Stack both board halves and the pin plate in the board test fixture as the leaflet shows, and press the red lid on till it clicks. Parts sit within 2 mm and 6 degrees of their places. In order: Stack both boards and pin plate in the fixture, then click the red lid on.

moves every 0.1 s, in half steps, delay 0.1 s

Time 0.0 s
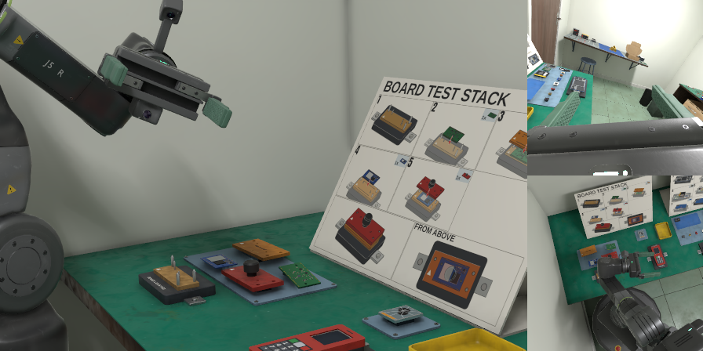C512 R477523470528507404415456472110e405464480

hold
R504506503503506496500
R509516508510516490500
R513528515516528481500
R518542520520538473500
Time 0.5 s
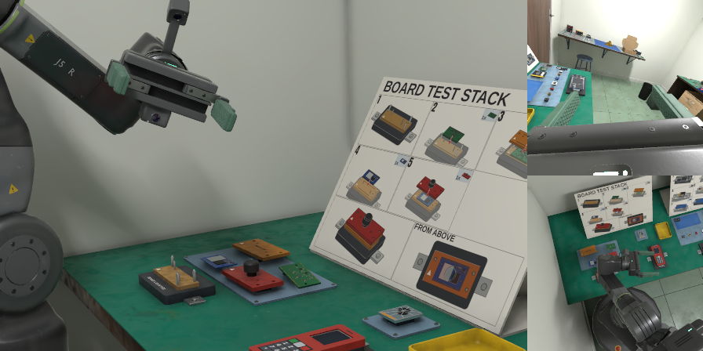C512 R478525471521511403410463477110e408464483

R520554522520546469500
R519560526521552466500
R516562532519554465500
R515564536519556465500
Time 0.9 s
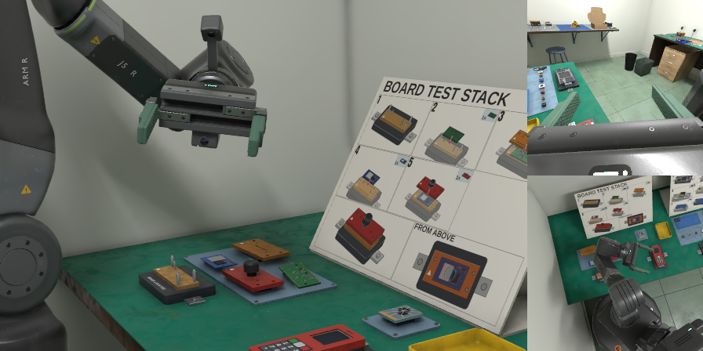C512 R482538476489524404401488508110e426463499

R513562537517556465500
R512558539515558464500
R512552543515558466500
R513548547514560470500
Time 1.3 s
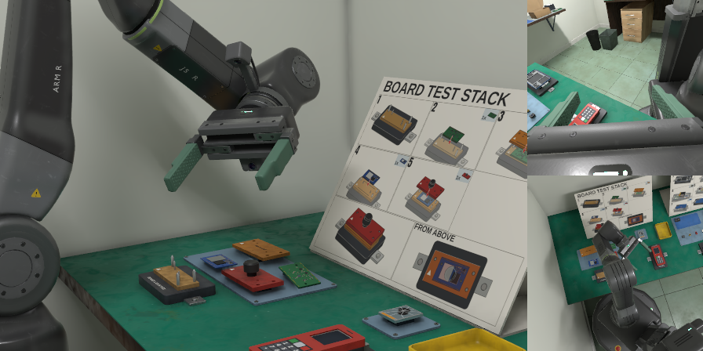C512 R485551485458542420414510550110e442467508

R512544549514562472500
R514540550513562474460
R516534550513562476460
R518530551510564480460
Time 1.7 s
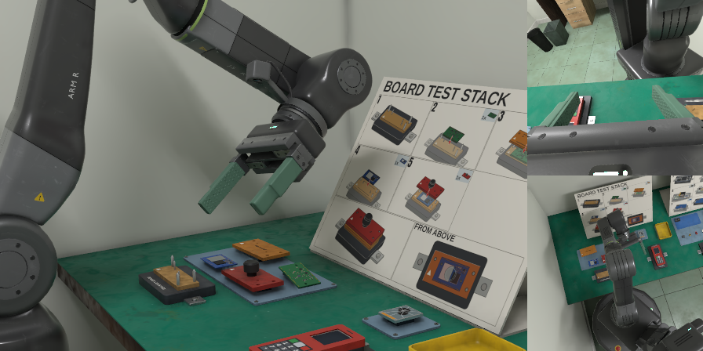C512 R489561496437560450449518584110e453470510

R520528553509566484460
R524528554509568486470
R526526554509568486500
R527526557509568487500
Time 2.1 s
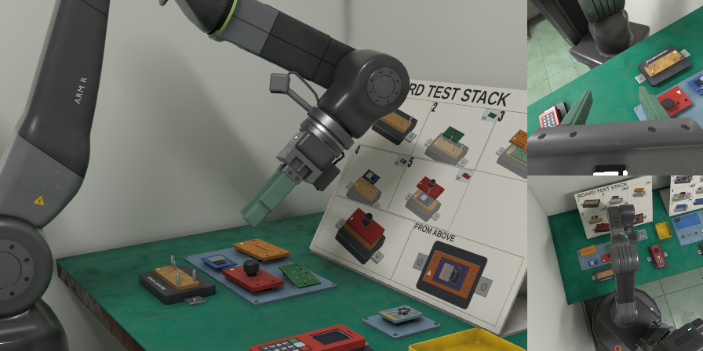C512 R494567508430570489500515599070e459472507

R527528558509568487500
R531528559507568487500
R531526559507568487500
R533526558509568487500
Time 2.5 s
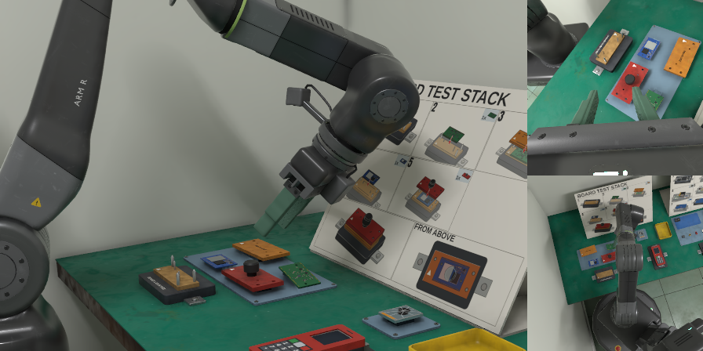C512 R501573521441576527550508586051e462472504

R532522551508562489500
R532516543506556491500
R524512531504544493500
R516508520503530495500
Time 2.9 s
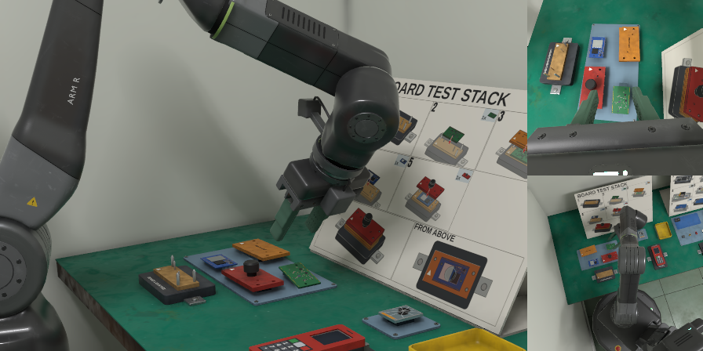C512 R509578532465577553583500556051e459471501

R508504510503518496500
R501500504
hold
hold
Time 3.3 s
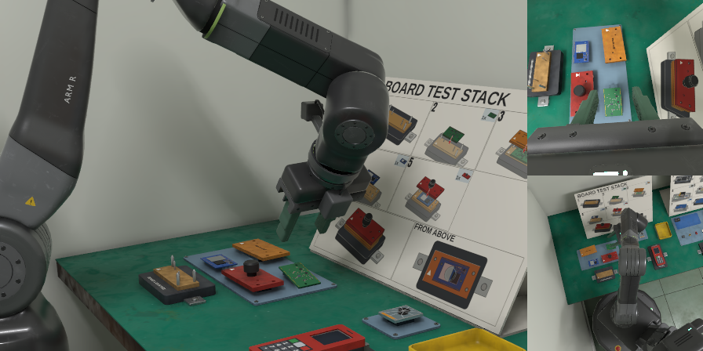C512 R511579534472577558589498546051e458470500

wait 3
R496498501
hold
hold
R496500499498500500496
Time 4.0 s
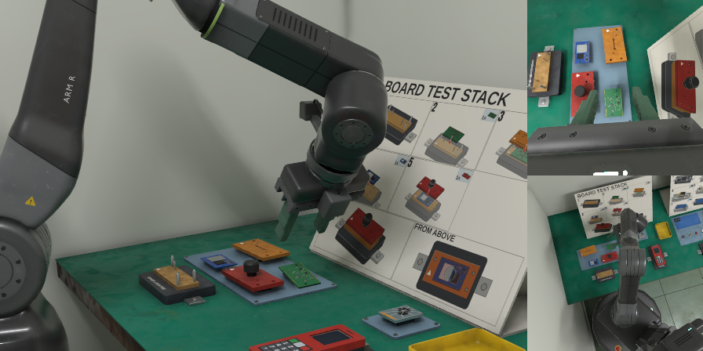C512 R511579534472577558589498546051e457470500

R496506499
R496514499
R496522497
R496526497500502498500
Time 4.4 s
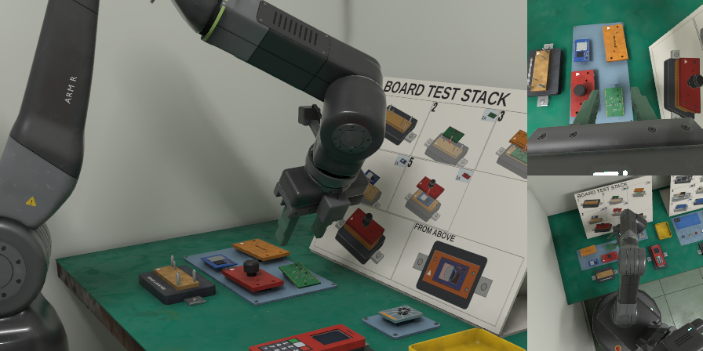C512 R510581533472577557589498546047e458471500

R495532497
R493536496
R495534497
R498528498
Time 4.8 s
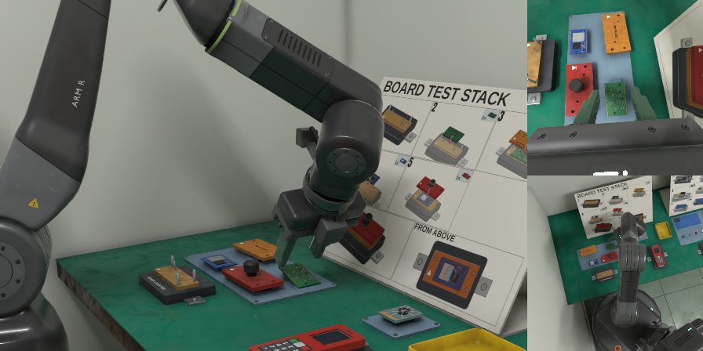C512 R509588533473577557589497546047e462472501

R498524500
R498518500
R498510500
R498504500
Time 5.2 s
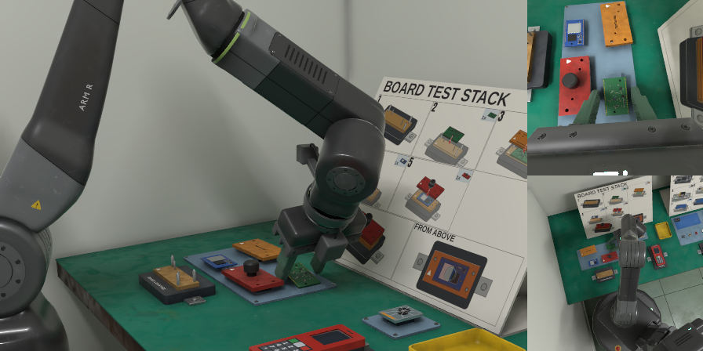C512 R509593532473577557589497546047e466474501

hold
R498500500498500500480
hold
R498498502500500500500
